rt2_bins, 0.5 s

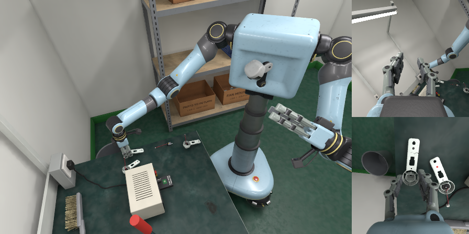R 539 -544 37, -3 -3 -100, 60 80 -4, 39. L 486 81 532, -2 -94 34, -77 -20 -60, 36. Camera 967 66 942, -60 -38 -70, -47 88 -8

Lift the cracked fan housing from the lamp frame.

0 127 150 163 136 116 170 184 129 125 117 126 135 124 166
